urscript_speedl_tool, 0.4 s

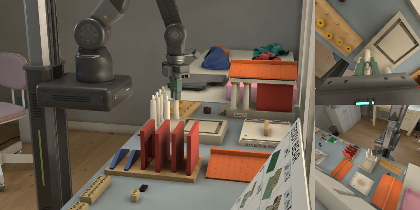R 62 400 1576, 0 100 0, 54 0 -84, 18. Base. Camera 521, 0 27 96, 100 1 0

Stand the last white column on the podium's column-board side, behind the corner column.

speedl(in_tool([0.001, 0.002, 0.000, 0.00, 0.00, 0.00]), a=5)
rq_move(182)
set_base([0.000, 0.000, 0.000])
